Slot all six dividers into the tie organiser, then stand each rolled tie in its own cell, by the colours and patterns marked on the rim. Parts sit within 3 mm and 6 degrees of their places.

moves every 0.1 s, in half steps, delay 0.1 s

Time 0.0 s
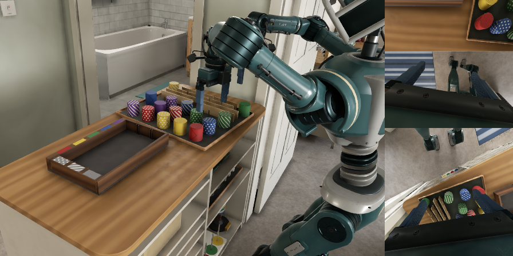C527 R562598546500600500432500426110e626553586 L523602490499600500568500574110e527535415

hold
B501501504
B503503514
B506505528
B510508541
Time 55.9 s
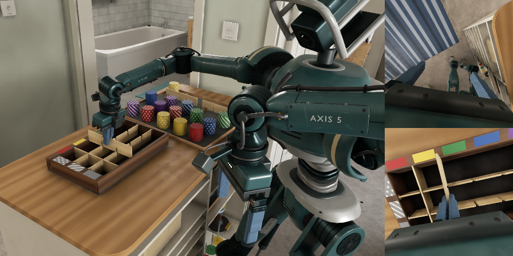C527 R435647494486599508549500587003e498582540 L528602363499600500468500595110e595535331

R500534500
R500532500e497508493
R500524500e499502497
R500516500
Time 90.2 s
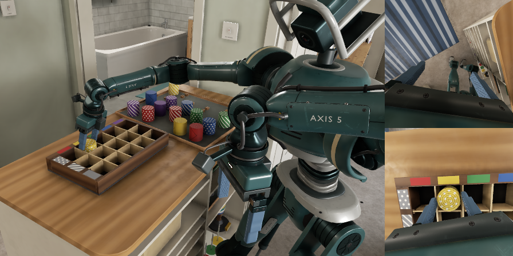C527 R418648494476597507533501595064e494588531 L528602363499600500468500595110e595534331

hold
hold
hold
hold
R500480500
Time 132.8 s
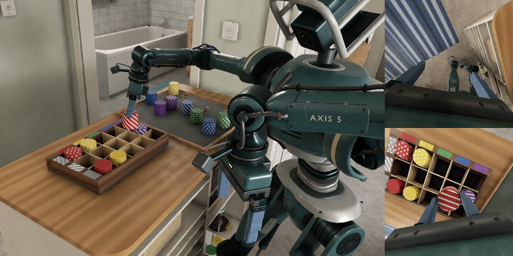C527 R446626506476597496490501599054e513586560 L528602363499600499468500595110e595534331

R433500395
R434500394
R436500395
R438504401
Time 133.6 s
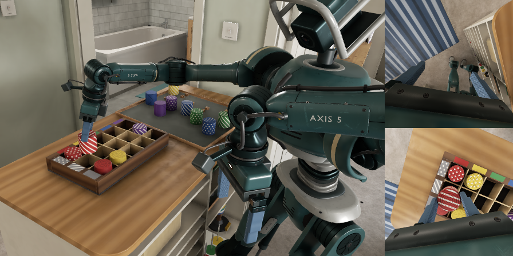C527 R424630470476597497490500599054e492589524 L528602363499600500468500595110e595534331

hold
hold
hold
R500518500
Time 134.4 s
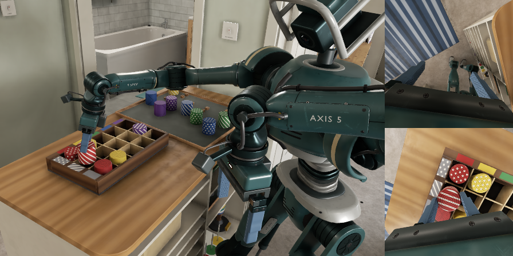C527 R424640470475597497490501599054e493593524 L528602363499600500468500595110e595534331

R500544500
R500532500
R500520500
hold
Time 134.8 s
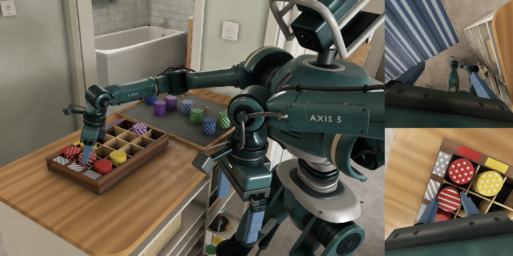C527 R424648470475597497490501599054e494596523 L528602363499600500468500595110e595534331

hold
hold
R500502500500500500510
R500502500500500500508
hold
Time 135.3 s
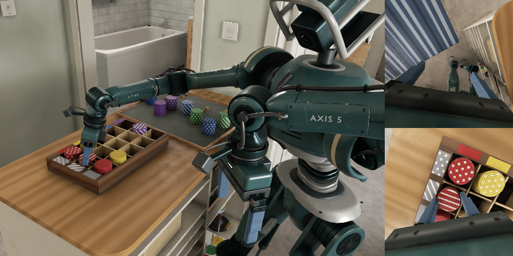C527 R424648470475597497490501599062e494596523 L528602363499600500468500595110e595534331

hold
hold
hold
R500478500
R500454500
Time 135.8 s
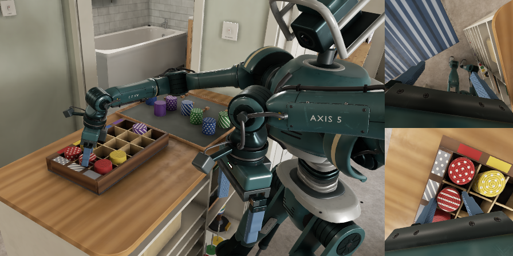C527 R424647470475597497490501599062e494596523 L528602363499600500468500595110e595534331

R501430503
R504418512500502500510
R514418536500504500500
R526430563500508500500
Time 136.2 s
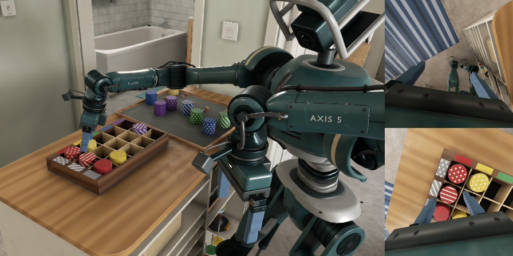C527 R425630474475597497491501600072e493589527 L528602363499600500468500595110e595534331

R535456588500512500500
R541482604501514498500
R544498614501514498500
R548500616498514499500
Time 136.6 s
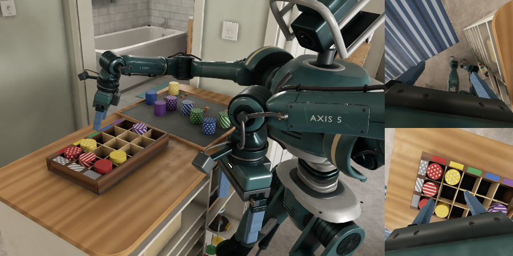C527 R435625498475597500502501600072e502587546 L528602363499600500468500595110e595534331

R548502616498514499500
R546500615501514498500
R546500615501514498500
R548500616501514498500
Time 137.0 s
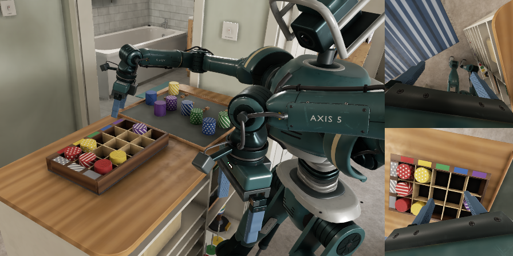C527 R445625523475597502513501599072e517585564 L528602363499600500468500595110e595534331

R548502616500514500500
R546500615500516500500
R546500615501516498500
R546500615501514498500
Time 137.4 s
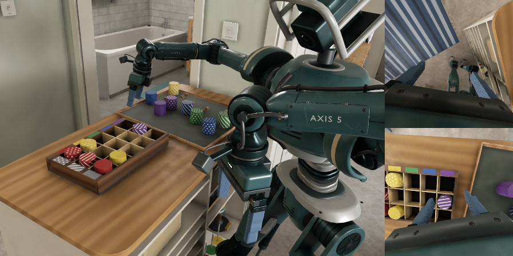C527 R454625549476597505524501597072e535578575 L528602363499600500468500595110e595534331

R548500616500514500500
R548500616500514500500
R547500618500514500500e565472514
R544502614500514500500e558480510
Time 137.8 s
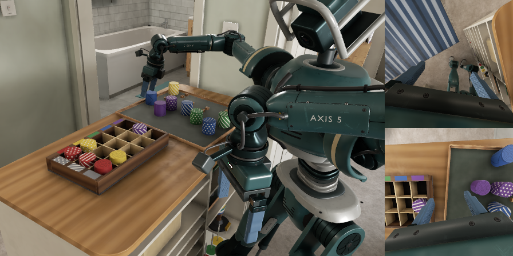C527 R464625574476597507534501594072e551570580 L528602363499600500468500595110e595534331

R541514604500514500500
R538532590501512498500
R526552563501508498500
R514564533
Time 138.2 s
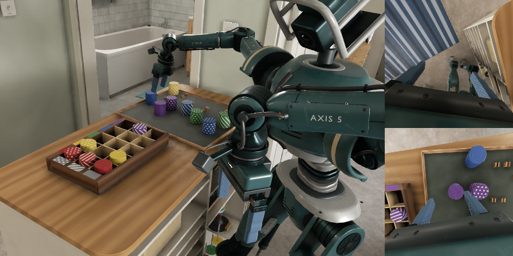C527 R471634591477597509541501591072e558567581 L528602363499600500468500595110e595534331

R506558513502502501500
R502544504
R500524500
hold
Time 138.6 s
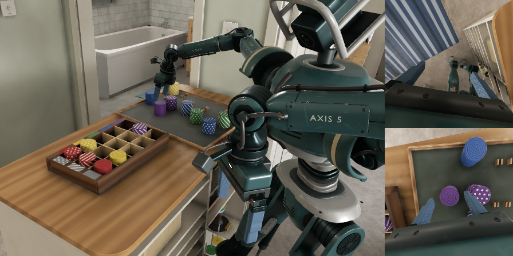C527 R471642592477597510541501591072e557568581 L528602363499600500468500595110e595534331

hold
hold
R499514497
R501528498
R500534500
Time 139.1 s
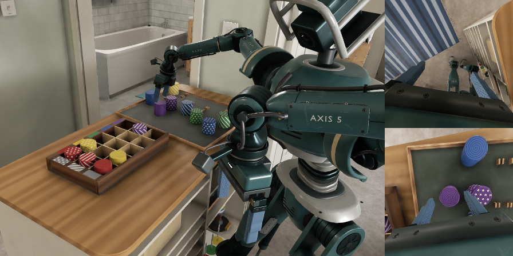C527 R471644591477597510541501591072e556568581 L528602363499600500468500595110e595534331

R500530500
R500518500
hold
R500500500
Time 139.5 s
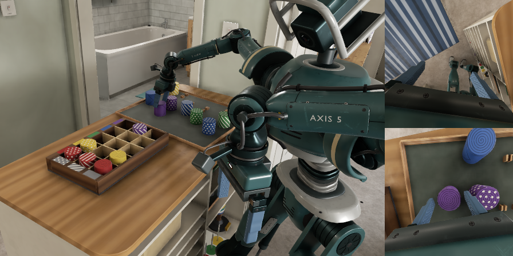C527 R471649591477597510541501591072e555569581 L528602363499600500468500595110e595534331

R500500500500500500477
hold
hold
hold
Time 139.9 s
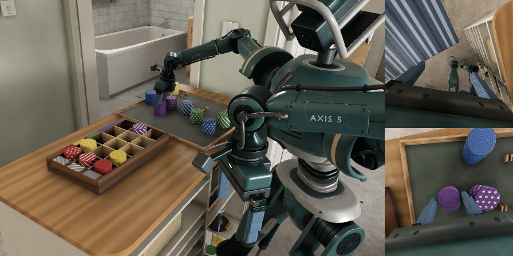C527 R471649591477597510541501591054e555569581 L528602363499600500468500595110e595534331

hold
hold
R500500500500500500494
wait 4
R500480500
R500456500
R500432500
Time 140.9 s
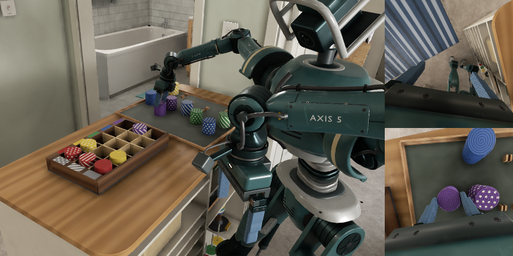C527 R471644591477597510541501591054e556568581 L528602363499600500468500595110e595534331

R501422496e518498502
R500422478
R499432454
R498460420
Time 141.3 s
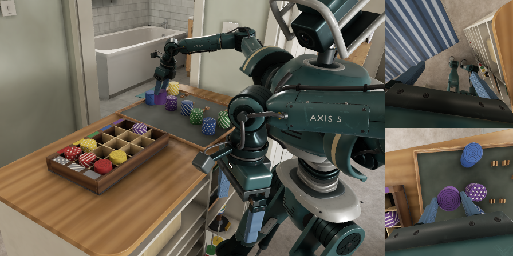C527 R471630588477597510541501591054e560567581 L528602363499600500468500595110e595534331

R500486392
R500500380
R500502377
R500502377
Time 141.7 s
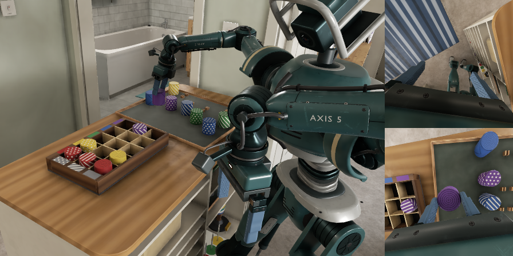C527 R472626562477597510541500591054e556567581 L528602363499600500468500595110e595534331

R500500380
R500500380
R499502382
R500506387
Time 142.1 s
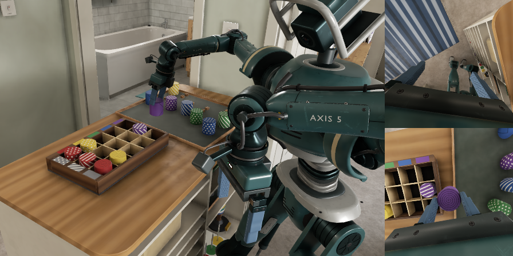C527 R472626536477597510541501591054e544573578 L528602363499600499468500595110e595534331

R499510403
R501522438
R500530471
R500522493
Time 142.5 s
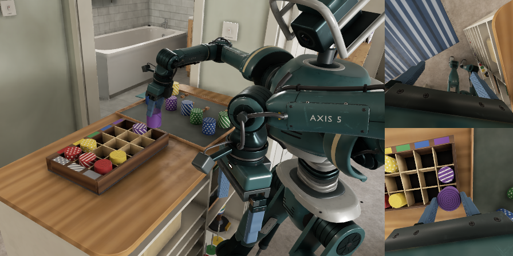C527 R472630522477597510541500591054e534579575 L528602363499600500468500595110e595534331

hold
hold
hold
R502520501
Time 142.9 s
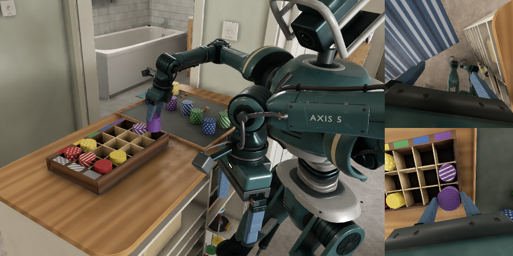C527 R472632522477597509541501591054e534579575 L528602363499600500468500595110e595534331

R500538500
R500550500
R500552500
R502550501
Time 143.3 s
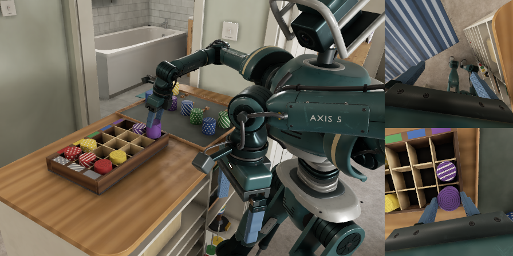C527 R472641522477597510541501591054e533581574 L528602363499600500468500595110e595534331

R500544500
R500532500
R500518500
R501508498
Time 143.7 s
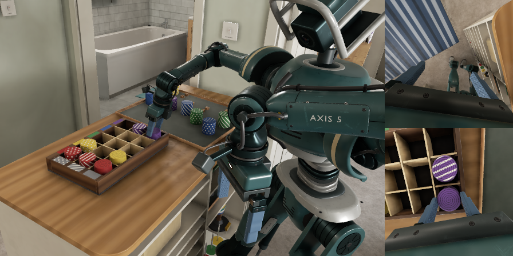C527 R472648522477597510541501591054e533582574 L528602363499600500468500595110e595534331

hold
hold
R500500500500500500500
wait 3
R500500500500500500510
R500500500500500500508
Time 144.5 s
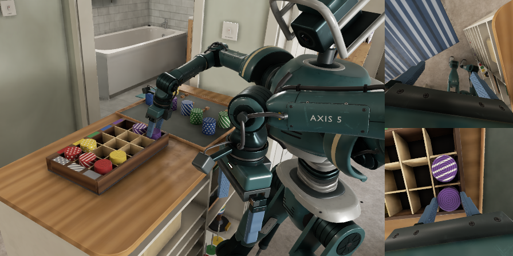C527 R472648522477597510541501591054e533582574 L528602363499600500468500595110e595534331

hold
hold
hold
hold
R500478500
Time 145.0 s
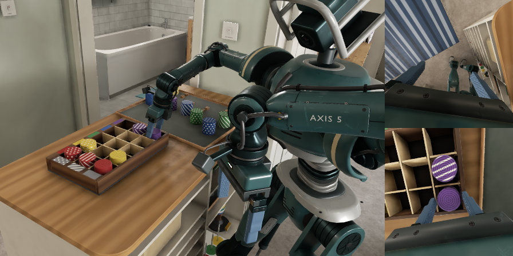C527 R472648522477597510541501591062e533582574 L528602363499600500468500595110e595534331

R500454500
R504430501498502499500
R513418506499506497510
R536418522499520497500
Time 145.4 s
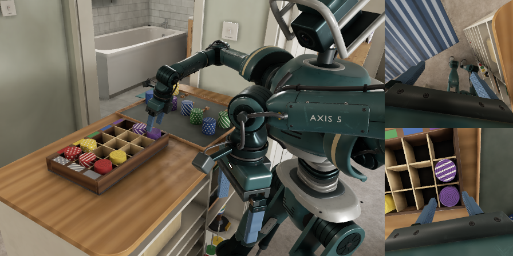C527 R474635522478597510543501590064e535579575 L528602363499600500468500595110e595534331

R564432538498534496500
R589458550496548495500
R602484556494554494500
R605498558493556493500e615438512
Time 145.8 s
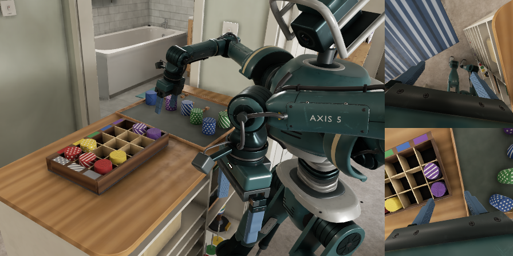C527 R488625531483598513566501576072e551568580 L528602363499600500468500595110e595534331

R607500559493558493500e621446502
R608500558493558493500
R607504556493558496500
R600516552493554496500
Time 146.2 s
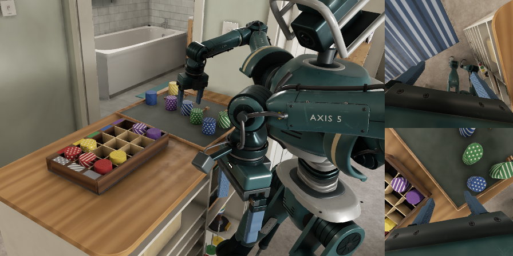C527 R514625545494599512593501536072e579556578 L528602363499600500468500595110e595534331

R589530547492548497500
R563550535496534499500e565490474
R536564519498518499500e521504494
R513562506
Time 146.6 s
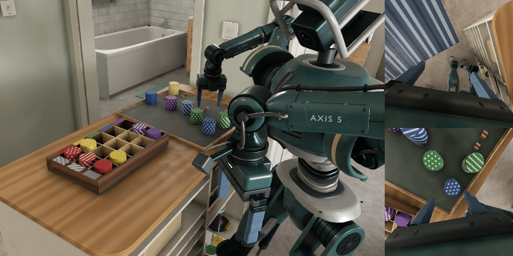C527 R527633552498600509599501512072e594553573 L528602363499600500468500595110e595534331

R502548504501502498500
R500526500
R500508500500500500500
hold
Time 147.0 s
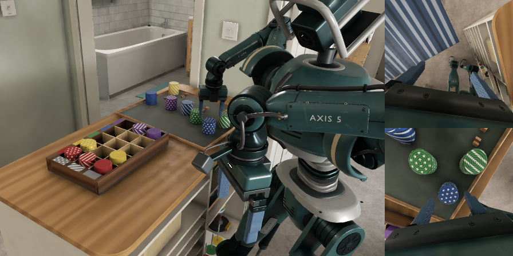C527 R528642553499600509600500510072e591554574 L528602363499600500468500595110e595534331

hold
R499514502
R499528502
R498532503
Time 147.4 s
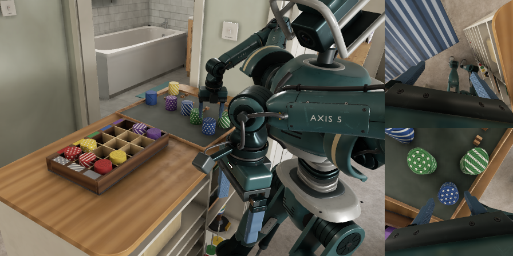C527 R528645553499600509600500510072e589554575 L528602363499600500468500595110e595534331

R496528502
R499516502
R501506498
hold
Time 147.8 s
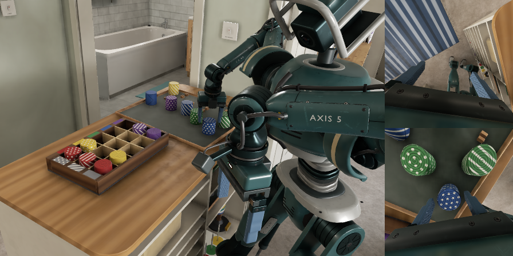C527 R528649553499600509600500510072e587555576 L528602363499600500468500595110e595534331

R500500500500500500477
hold
hold
hold
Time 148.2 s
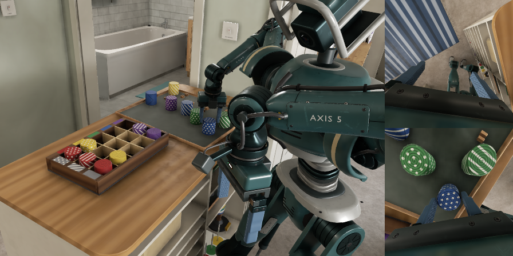C527 R528649553499600509600500510054e587555576 L528602363499600500468500595110e595534331

hold
hold
R500500500500500500494
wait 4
R500478500
R500454500
R501434498e537490484
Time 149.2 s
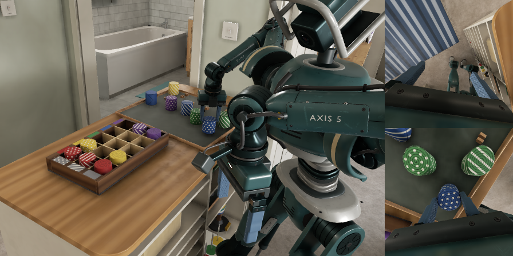C527 R528642553499600509600500510054e590554575 L528602363499600500468500595110e595534331

R497422498e534492484
R476424493500498500500e507496497
R451434487500496500500e467506514
R418462475500494500500e411522532
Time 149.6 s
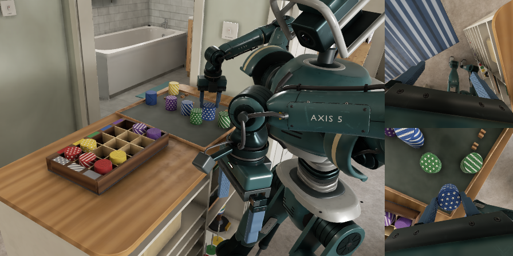C527 R521627551499600509599500511054e591553574 L528602363499600500468500595110e595534331

R394488468500492500500e374534538
R382500465500490500500e355546531
R380502463500490500500e361554518
R385500464500490500500e371558503
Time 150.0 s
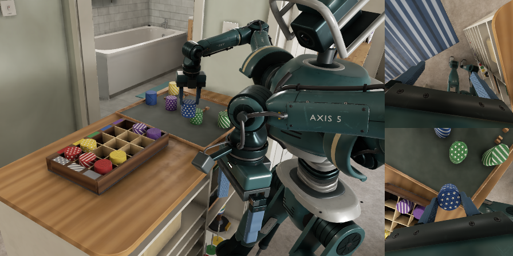C527 R496626543499600509598499519054e562562580 L528602363499600499468500595110e595534331

R382500465499490502500
R382500465499490502500
R383500463502490501500
R383500463502490501500e388566452
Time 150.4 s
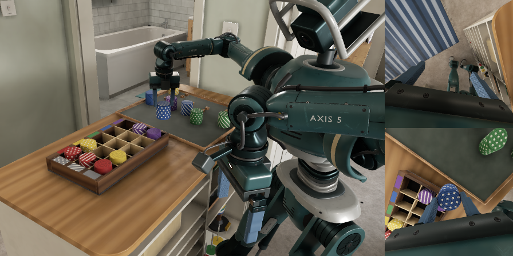C527 R471626535499600508597499526054e536578576 L528602363499600500468500595110e595535331

R382500465501490503500e397552441
R383500466501490503500e403536433
R383502466502490501500
R390502467501492503500
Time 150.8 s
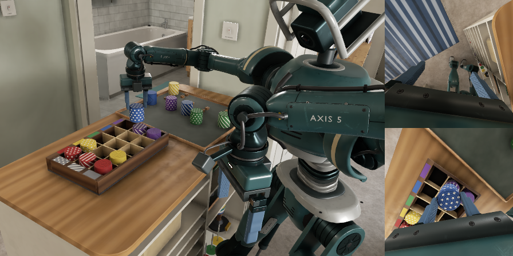C527 R449627528498600508595499532054e514587561 L528602363499600500468500595110e595535331

R403508472501492503500
R436520484
R470528494
R490522501
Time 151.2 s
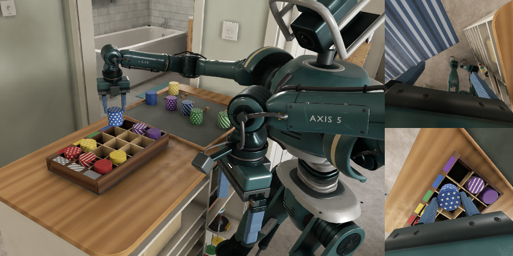C527 R435630523497600508594499535054e505589550 L528602363499600500468500595110e595535331

hold
hold
hold
R499518502
R499538502
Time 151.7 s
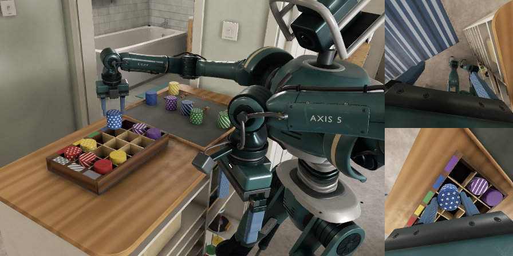C527 R435633523497600509594500535054e505590550 L528602363499600500468500595110e595535331

R501550503
R501552503502500501500
R502550501
R500544500
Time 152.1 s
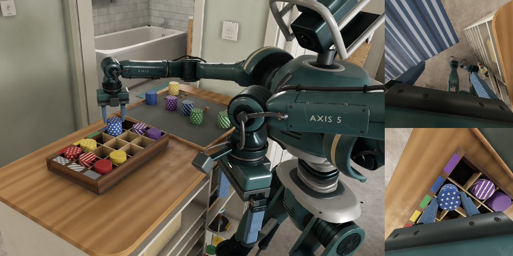C527 R435642524497600509594500535054e506594550 L528602363499600500468500595110e595535331

R500532500
R500520500
hold
hold
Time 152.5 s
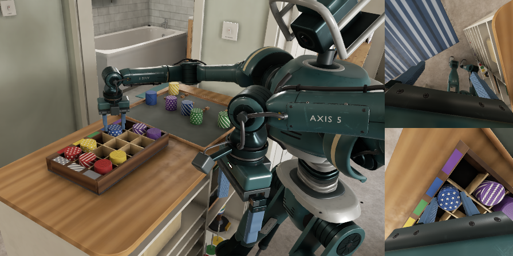C527 R435648524496599509594500535054e506595550 L528602363499600500468500595110e595535331

hold
R501502498500500500510
R501502498500500500508
hold
hold
